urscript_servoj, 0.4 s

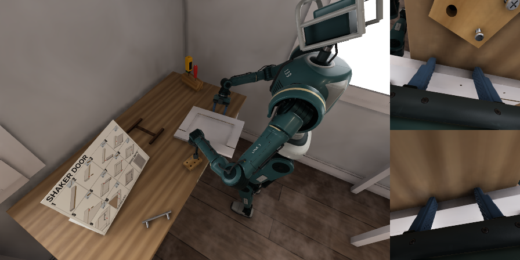R joints 35 31 -58 87 63 -72 -54, 432 -98 815, -4 37 -93, -100 -9 1, 67. L joints 26 53 -52 96 72 -62 -56, 402 232 818, 4 -38 -93, 100 9 1, 67. Torso joints 491. Base. Camera 137 825 1719, 30 -58 -75, -88 -48 2
servoj([0.6146, 0.5397, -1.0093, 1.5180, 1.1067, -1.2547, -0.9434]) # right
rq_move(100) # right
servoj([0.4564, 0.9201, -0.9144, 1.6838, 1.2636, -1.0896, -0.9729]) # left
rq_move(101) # left
set_torso([0.491])
set_base([0.000, 0.000, 0.0000])

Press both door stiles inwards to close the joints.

servoj([0.6082, 0.5028, -1.0123, 1.5180, 1.1134, -1.2288, -0.9273]) # right
servoj([0.4530, 0.8942, -0.9144, 1.6892, 1.2754, -1.0681, -0.9626]) # left
set_base([0.000, 0.000, 0.0002])
